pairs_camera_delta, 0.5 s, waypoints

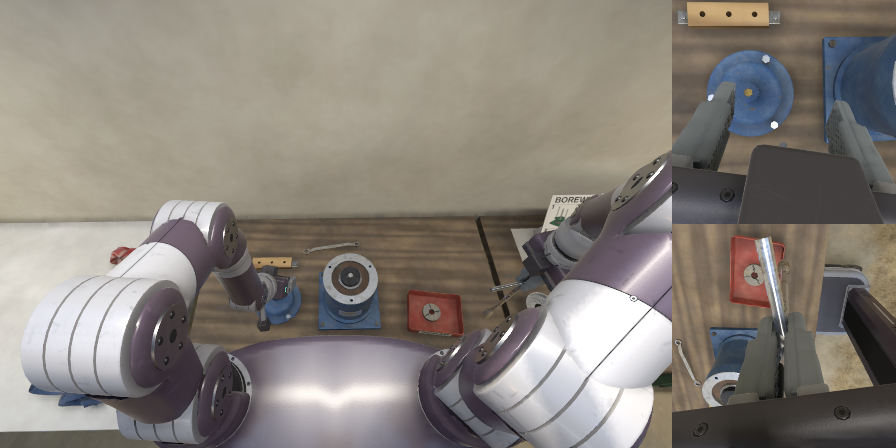R 390 117 660, 0 55 84, 23 82 -53, 9. L -157 151 883, 10 3 99, 98 15 -10, 74. Base. Camera 1064, 0 -55 -84

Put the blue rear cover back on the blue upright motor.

R: position x=-1 y=-2 z=+1 rotation rx=-0.1 ry=+0.0 rz=+0.0 grip=-9 | L: position x=-39 y=+58 z=+84 rotation rx=-0.1 ry=-5.9 rz=-8.5 | base forward=+0 left=+0 turn_left=+0.0
